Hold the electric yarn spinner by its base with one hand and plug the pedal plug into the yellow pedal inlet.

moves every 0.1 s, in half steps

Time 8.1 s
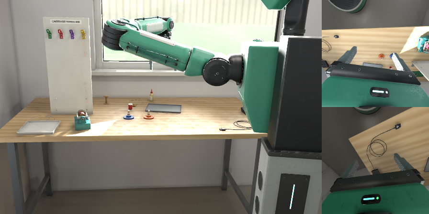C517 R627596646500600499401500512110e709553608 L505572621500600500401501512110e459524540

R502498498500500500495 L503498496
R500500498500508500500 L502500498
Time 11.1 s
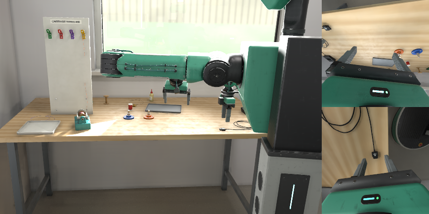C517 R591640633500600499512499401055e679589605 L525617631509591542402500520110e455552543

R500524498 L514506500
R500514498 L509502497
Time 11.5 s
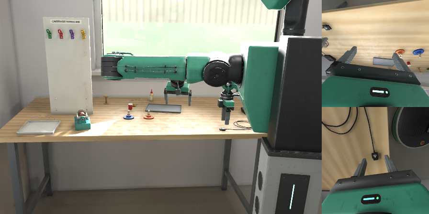C517 R591643633500600499510499401055e679591605 L526618631509590543402500520110e455555544

L502498498
R502498498
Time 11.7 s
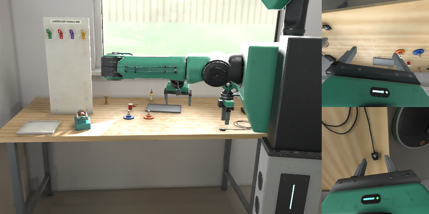C517 R591643633500600499510499401055e679591605 L526618631509590543402500520110e455555544

hold
R505496497
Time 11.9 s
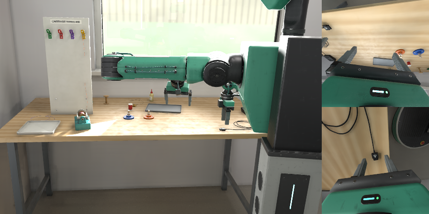C517 R591643633500600499510499401055e679591605 L526618631509590543402500520110e455555544

hold
hold
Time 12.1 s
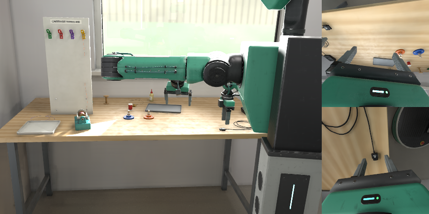C517 R591642633500600499510499401055e679591605 L526618631509590543402500520110e455555544

R502500498500502500496
R502504498
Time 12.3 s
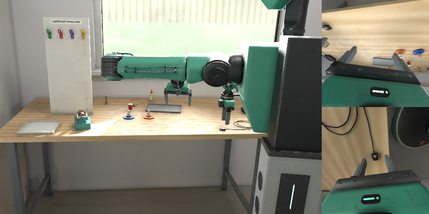C517 R591643633500600499509499400051e679591605 L526618631509590543402500520110e455555544

R502510498502500500494
R502520500502500500500
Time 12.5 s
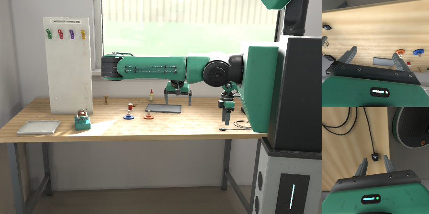C517 R591644633500600500510500400049e679592604 L526618631509590543402500520110e455555544

R504528501
R504530501
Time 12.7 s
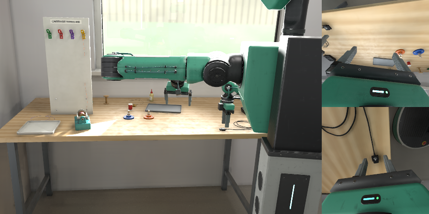C517 R591647633500600500509500400049e679593604 L526618631509590543402500520110e455555544

R504528501500502500497
R502522498
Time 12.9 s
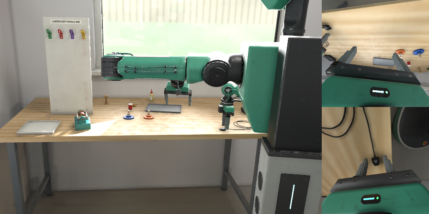C517 R592651633500600500508500400046e679595603 L526618631509590543402500520110e455555544

R500516498
R500512498
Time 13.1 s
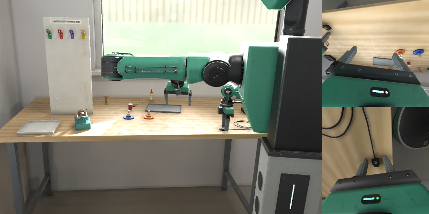C517 R592653633500600500508500400046e679596603 L526618631509590543402500520110e455555544

R502508498
hold
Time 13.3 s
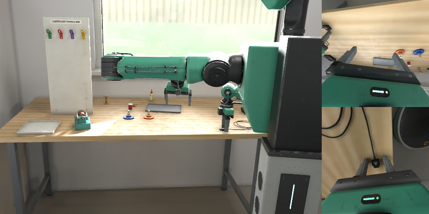C517 R592654633500600500508500400046e679596602 L526618631509590543402500520110e455555544

hold
R500498498502500500460
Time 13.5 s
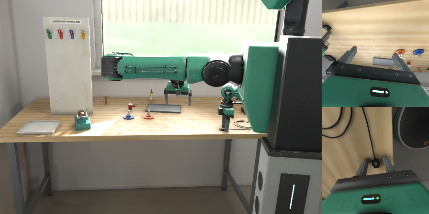C517 R592654633500600500508500400044e679596602 L526618631509590543402500520110e455555544

R500498498502500500460
R503498496500500500466
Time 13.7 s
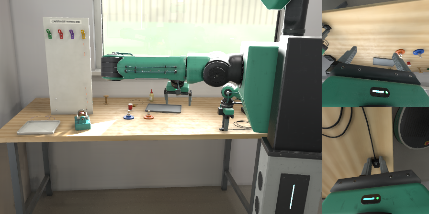C517 R592654633500600501508501400023e679596602 L526618631509590543402500520110e455555544

hold
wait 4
R502492500
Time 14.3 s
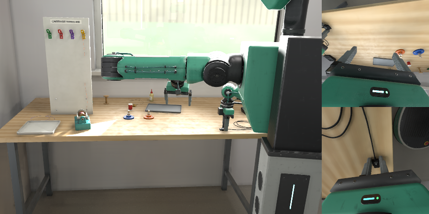C517 R592654633500600500508500400023e679596602 L526618631509590543402500520110e455555544

R502484502
R503472507
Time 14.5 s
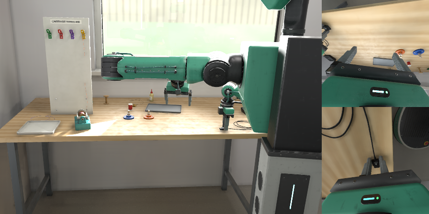C517 R592652634500600500508500400023e679595603 L526618631509590543402500520110e455555544

R508464514
R514460523500504500500
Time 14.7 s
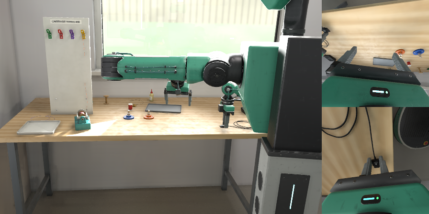C517 R592649635500600500508500400023e679594604 L526618631509590543402500520110e455555544

R521460530500506500500
R524464535500506500500
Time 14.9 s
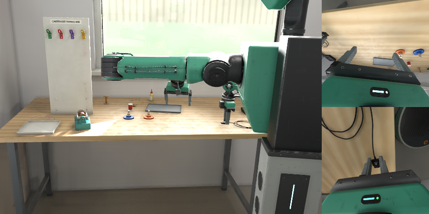C517 R594645639500600500506500400023e680591605 L526618631509590543402500520110e455555544

R522472534500506500500
R516482525500506500500
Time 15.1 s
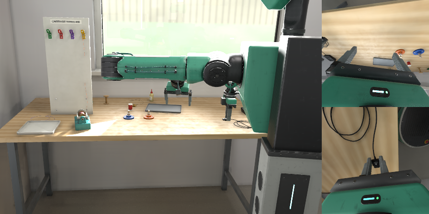C517 R596642642500600500504500400023e681589605 L526618631509590543402500520110e455555544

R511486516502504500500
R507492507
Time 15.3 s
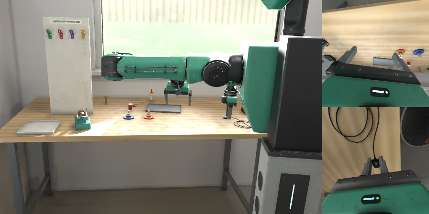C517 R598640645500600500502500400023e682588606 L526618631509590543402500520110e455555544

R504496501
hold
hold
